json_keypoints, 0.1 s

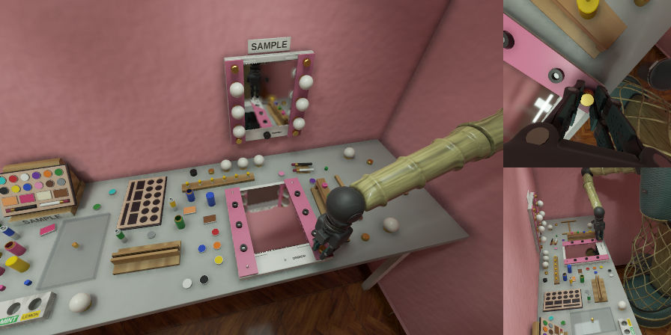R 439 -218 853, 0 0 -100, -100 -8 0, 21. Camera 255 126 1541, 62 -32 -72, -46 -89 0
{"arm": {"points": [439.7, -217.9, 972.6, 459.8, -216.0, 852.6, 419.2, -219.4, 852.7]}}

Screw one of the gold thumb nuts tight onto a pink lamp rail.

{"arm": {"points": [437.4, -217.1, 972.5, 447.1, -216.0, 852.5, 427.1, -217.5, 852.6]}}
